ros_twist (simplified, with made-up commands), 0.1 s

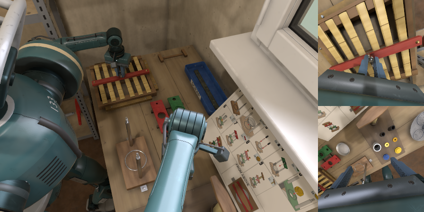R 416 -18 272, 0 0 -100, 0 -100 0, 110. L 172 532 61, 0 0 -100, -97 25 0, 16. Base. Camera 364 -245 845, 0 60 -80, 100 2 1

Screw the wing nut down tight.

right_twist: {linear: {x: 0.000, y: 0.000, z: 0.000}, angular: {x: 0.00, y: 0.00, z: 0.00}}
right_gripper: {position: 0.110}
left_twist: {linear: {x: 0.000, y: 0.000, z: 0.000}, angular: {x: 0.00, y: 0.00, z: 0.00}}
left_gripper: {position: 0.048}
cmd_vel: {linear: {x: 0.000, y: 0.000}, angular: {z: 0.00}}
